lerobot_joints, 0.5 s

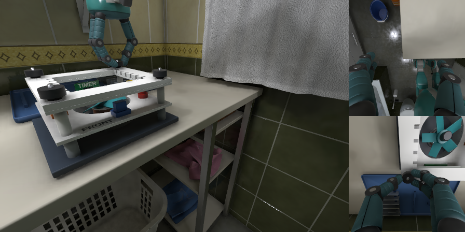R joints 106 67 -63 96 91 -96 -44, 558 -215 852, 2 0 -100, -12 99 -1, 15, tips 0 -16 145, 12 17 146, -12 15 146. L joints 76 82 -18 131 -76 111 -21, 382 268 904, 0 0 -100, 0 -100 0, 126, tips 0 75 145, 12 -74 147, -12 -74 147. Torso joints 345. Base. Head -40 26. Camera 160 -59 897, 69 -58 -44, -64 -77 0
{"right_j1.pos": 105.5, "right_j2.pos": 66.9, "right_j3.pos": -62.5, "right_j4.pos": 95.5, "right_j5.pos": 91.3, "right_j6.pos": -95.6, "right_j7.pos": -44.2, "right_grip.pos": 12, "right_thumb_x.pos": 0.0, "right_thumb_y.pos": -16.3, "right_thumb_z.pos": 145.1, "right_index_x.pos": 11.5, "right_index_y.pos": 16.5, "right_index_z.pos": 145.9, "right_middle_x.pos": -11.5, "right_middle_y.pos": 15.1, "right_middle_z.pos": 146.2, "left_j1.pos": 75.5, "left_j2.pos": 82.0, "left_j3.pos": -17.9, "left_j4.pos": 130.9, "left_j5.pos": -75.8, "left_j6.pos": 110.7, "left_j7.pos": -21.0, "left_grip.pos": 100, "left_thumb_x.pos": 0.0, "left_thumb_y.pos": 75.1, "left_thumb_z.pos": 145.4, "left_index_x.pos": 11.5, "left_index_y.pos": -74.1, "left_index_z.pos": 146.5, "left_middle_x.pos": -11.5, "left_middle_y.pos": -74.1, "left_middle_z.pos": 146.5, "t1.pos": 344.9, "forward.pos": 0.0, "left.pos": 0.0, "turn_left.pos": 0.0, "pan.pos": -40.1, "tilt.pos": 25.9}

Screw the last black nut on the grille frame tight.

{"right_j1.pos": 105.5, "right_j2.pos": 66.9, "right_j3.pos": -62.3, "right_j4.pos": 96.0, "right_j5.pos": 91.5, "right_j6.pos": -95.7, "right_j7.pos": 24.6, "right_grip.pos": 0, "right_thumb_x.pos": 0.0, "right_thumb_y.pos": -4.3, "right_thumb_z.pos": 140.2, "right_index_x.pos": 11.5, "right_index_y.pos": 9.3, "right_index_z.pos": 143.5, "right_middle_x.pos": -11.5, "right_middle_y.pos": 6.7, "right_middle_z.pos": 142.4, "left_j1.pos": 75.5, "left_j2.pos": 82.1, "left_j3.pos": -17.9, "left_j4.pos": 130.9, "left_j5.pos": -75.7, "left_j6.pos": 110.7, "left_j7.pos": -21.1, "left_grip.pos": 100, "left_thumb_x.pos": 0.0, "left_thumb_y.pos": 75.1, "left_thumb_z.pos": 145.4, "left_index_x.pos": 11.5, "left_index_y.pos": -74.1, "left_index_z.pos": 146.5, "left_middle_x.pos": -11.5, "left_middle_y.pos": -74.1, "left_middle_z.pos": 146.5, "t1.pos": 344.6, "forward.pos": 0.0, "left.pos": 0.0, "turn_left.pos": 0.0, "pan.pos": -40.1, "tilt.pos": 25.9}
